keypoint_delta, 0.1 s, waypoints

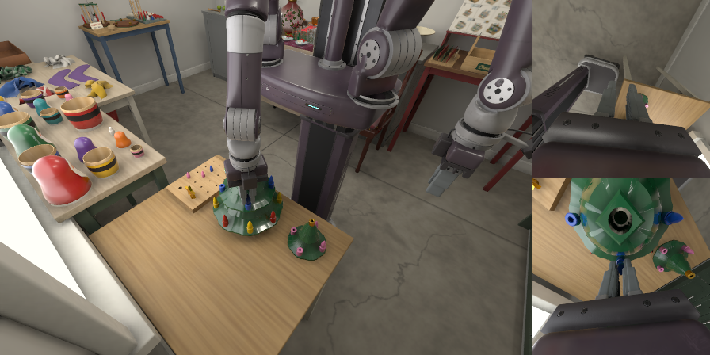R -44 482 413, 0 100 0, 96 0 27, 12. L 381 378 363, -1 100 1, -57 0 -82, 22. Base. Camera 1429, 1 70 71, 100 -1 0

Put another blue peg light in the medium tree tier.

R500507499490501498509501503 L499500500502500500502500500 B500500500
